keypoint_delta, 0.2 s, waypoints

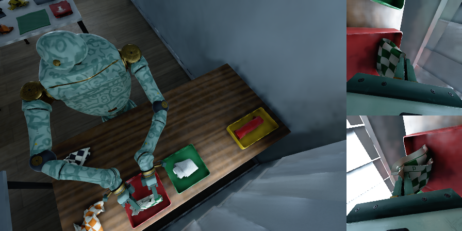R -181 885 -84, 55 57 -60, -29 81 51, 4. L -92 882 -34, 24 57 -79, 30 -81 -50, 4. Base. Camera 1005, 0 91 42, 100 0 0

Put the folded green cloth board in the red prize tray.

R497505503496515508497506505 L498505503496515508497506506 B500500500
